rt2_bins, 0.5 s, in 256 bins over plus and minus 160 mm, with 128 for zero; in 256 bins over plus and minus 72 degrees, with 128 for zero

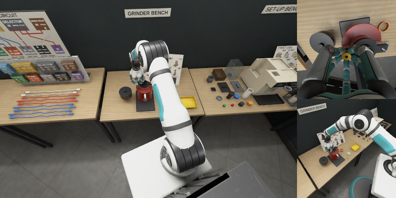R 705 -60 220, 0 0 -100, -99 -14 0, 22, tips 0 -19 147, 19 -6 147, 11 15 147, -11 16 147, -19 -6 147. Base. Camera 10 157 1007, 52 -24 -82, -41 -91 0

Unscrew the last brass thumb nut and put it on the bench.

0 128 128 128 128 128 128 248 128 134 123 119 131 121 122 119 121 134 120 122 138 131 122 128 128 128
